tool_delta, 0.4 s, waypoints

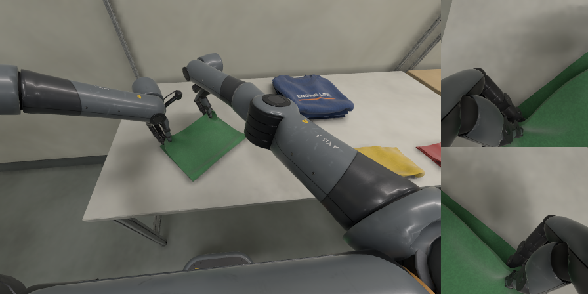R -54 497 569, 31 91 -28, -66 42 62, 0, tips 14 40 124, 24 49 125, 6 52 126, -13 48 121. L -204 498 433, 29 91 -30, 62 -42 -66, 0, tips 15 -44 123, 24 -51 125, 6 -52 125, -13 -47 121. Base. Head -5 52. Camera 1363, 0 79 61, 100 0 0

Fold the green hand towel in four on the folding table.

R495499502500501502500t509543475i498474487m500484491r500501500 L501499500500500500501t508462477i498526486m500514492r500499500 B500500500
